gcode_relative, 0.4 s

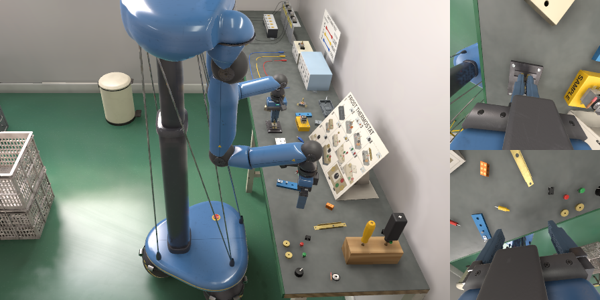R 369 -293 139, 0 0 -100, -23 -97 0, 94. L 373 314 39, 0 0 -100, 100 -1 0, 8. Base. Camera -22 -1278 1246, 7 75 -66, 100 -6 4

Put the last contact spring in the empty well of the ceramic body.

T2 G91 G1 X0.3 Y0.1 Z-0.1 A0.0 B0.0 C0.0 S23.6
